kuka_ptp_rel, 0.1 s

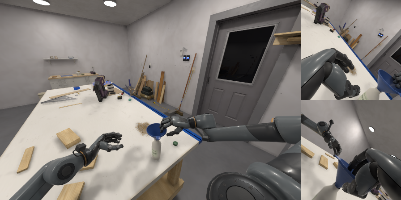R joints 68 131 -110 121 25 51 42, 432 -382 213, 49 42 -76, 47 61 64, 30, tips 17 22 123, 25 68 125, 6 68 124, -15 69 121. L joints 41 33 -43 96 -101 29 -129, 521 -153 208, -23 -92 -33, -97 24 0, 44, tips 17 -17 123, 26 -77 125, 6 -77 125, -15 -77 121. Torso joints 677. Camera 125 -55 597, 74 -54 -40, -59 -81 0

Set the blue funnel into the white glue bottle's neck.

R: GRIP(32.0)
L: GRIP(43.6)
